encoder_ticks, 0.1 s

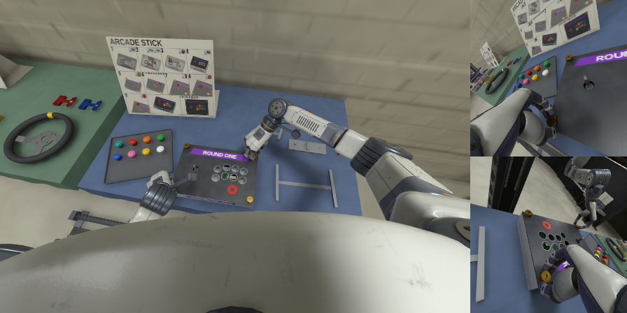R joints 47 31 -66 77 93 -79 -91, 470 -109 77, 0 1 -100, -58 81 1, 20, tips 15 29 124, 24 65 125, 6 64 126, -10 40 66, -21 39 59. L joints -23 23 -21 130 -21 -82 63, 337 233 79, 1 -1 -100, -85 -52 0, 20, tips 14 -29 125, 24 -63 126, 7 -64 126, -10 -41 66, -22 -39 59. Torso joints 776. Base. Head -3 62. Camera 115 -3 728, 47 -2 -88, -5 -100 0
2579,2397,1292,2923,3104,1154,1010,20,15,29,124,24,65,125,6,64,126,-10,40,66,-21,39,59,1785,2315,1809,3531,1814,1121,2760,20,14,-29,125,24,-63,126,7,-64,126,-10,-41,66,-22,-39,59,776,0,0,2048,2015,2752

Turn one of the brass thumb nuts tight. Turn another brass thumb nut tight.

2552,2426,1311,2969,3083,1217,1114,18,15,31,124,24,64,125,6,64,125,-10,40,65,-21,39,59,1778,2381,1806,3539,1878,1185,2705,4,16,-36,123,23,-60,124,6,-59,124,-10,-41,65,-21,-39,58,776,0,0,2048,2015,2752
